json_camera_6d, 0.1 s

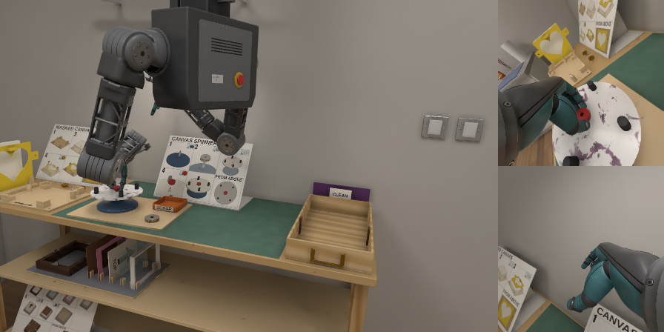R -427 -258 1628, -49 75 43, 7 -46 88, 48, tips 15 3 124, 15 90 125, 6 44 74, -10 40 66. L -533 80 1437, -4 97 24, 93 12 -34, 24, tips 16 -27 124, 24 -66 125, 7 -67 125, -10 -43 55. Base. Camera 533, 5 -97 -23
{"right": {"position": [-0.427, -0.258, 1.628], "rotation": [-0.866, -0.468, -0.176, 0.071, -0.464, 0.883], "gripper": 0.048, "thumb": [0.015, 0.003, 0.124], "index": [0.015, 0.090, 0.125], "middle": [0.006, 0.044, 0.074], "ring": [-0.010, 0.040, 0.066]}, "left": {"position": [-0.533, 0.080, 1.437], "rotation": [0.359, -0.214, 0.909, 0.933, 0.123, -0.340], "gripper": 0.024, "thumb": [0.016, -0.027, 0.124], "index": [0.024, -0.066, 0.125], "middle": [0.007, -0.067, 0.125], "ring": [-0.010, -0.043, 0.055]}, "base": [0.000, 0.000, 0.000]}

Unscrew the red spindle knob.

{"right": {"position": [-0.427, -0.259, 1.628], "rotation": [-0.866, -0.468, -0.177, 0.071, -0.464, 0.883], "gripper": 0.048, "thumb": [0.015, 0.004, 0.125], "index": [0.015, 0.090, 0.126], "middle": [0.006, 0.044, 0.074], "ring": [-0.010, 0.040, 0.066]}, "left": {"position": [-0.534, 0.080, 1.437], "rotation": [-0.112, -0.237, 0.965, 0.993, 0.019, 0.120], "gripper": 0.009, "thumb": [0.017, -0.041, 0.121], "index": [0.023, -0.060, 0.124], "middle": [0.006, -0.060, 0.123], "ring": [-0.010, -0.043, 0.056]}, "base": [0.000, 0.000, 0.000]}
